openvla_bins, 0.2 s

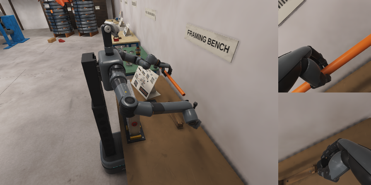R 357 187 1001, -13 2 99, 81 58 10, 24, tips 17 26 123, 25 66 125, 6 66 124, -14 43 56. L 255 -162 1274, 31 75 59, -93 37 2, 18, tips 16 -28 123, 25 -62 125, 6 -63 124, -14 -62 121. Base. Camera 984, -3 -82 -57

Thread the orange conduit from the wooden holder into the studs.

112 130 112 139 126 118 24 128 128 128 128 128 128 128 128 128 128 128 128 128 128 128 128 128 128 8 128 128 128 128 128 128 128 128 128 128 128 128 128 128 128
